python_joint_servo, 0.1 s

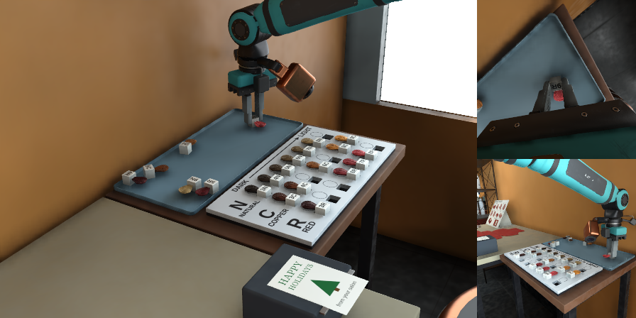R joints 24 16 96 0 67 -161, 735 -296 28, 0 0 -100, -68 -73 0, 21. Base. Camera 477 972 589, 20 -86 -46, -98 -21 -3
arm.servo_j([0.413, 0.279, 1.677, -0.002, 1.178, -2.804])
arm.gripper.move(0.021)
base.move(0.000, 0.000, 0.000)

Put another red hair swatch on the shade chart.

arm.servo_j([0.413, 0.277, 1.671, -0.002, 1.186, -2.804])
arm.gripper.move(0.011)
